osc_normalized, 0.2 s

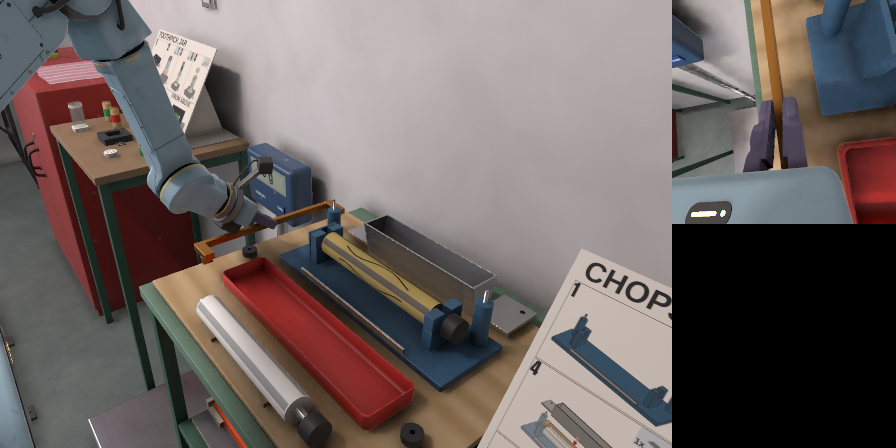R 620 239 73, 78 0 -63, -1 -100 0, 8. Base. Camera 213 -495 533, 53 69 -49, 79 -61 1

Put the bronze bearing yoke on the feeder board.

[0.001, 0.002, -0.015, 0.000, 0.000, 0.000, 1.00, 0.000, 0.000, 0.000]
